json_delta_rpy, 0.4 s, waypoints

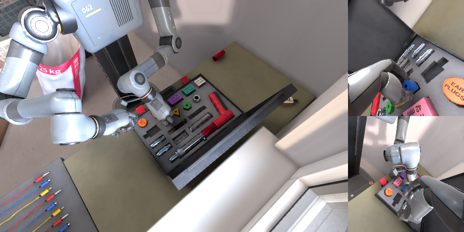R 452 -208 170, 1 0 -100, -10 100 0, 40, tips 17 18 124, 26 75 125, 6 75 124, -13 40 66. L 464 -44 45, 0 25 -97, -100 -2 0, 22, tips 17 -26 123, 25 -66 125, 6 -64 124, -14 -42 56. Base. Camera 793 -200 758, -39 24 -89, 63 77 -7

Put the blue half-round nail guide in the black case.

{"right": {"position": {"x": 0.1, "y": -0.1, "z": -0.1}, "thumb": {"thumb_x": 0.1, "thumb_y": -0.2, "thumb_z": 0.0}, "index": {"index_x": 0.1, "index_y": 0.0, "index_z": 0.0}, "middle": {"middle_x": 0.0, "middle_y": 0.1, "middle_z": 0.0}, "ring": {"ring_x": -0.1, "ring_y": 0.0, "ring_z": 0.1}}, "left": {"position": {"x": -0.5, "y": -0.3, "z": -11.0}, "rotation": {"roll": 0.0, "pitch": -0.2, "yaw": 0.0}, "grip": 0.08, "thumb": {"thumb_x": 2.0, "thumb_y": -14.2, "thumb_z": -3.7}, "index": {"index_x": -1.0, "index_y": 8.7, "index_z": -2.5}, "middle": {"middle_x": 0.0, "middle_y": 5.6, "middle_z": -2.0}, "ring": {"ring_x": 0.1, "ring_y": 0.3, "ring_z": 0.2}}}
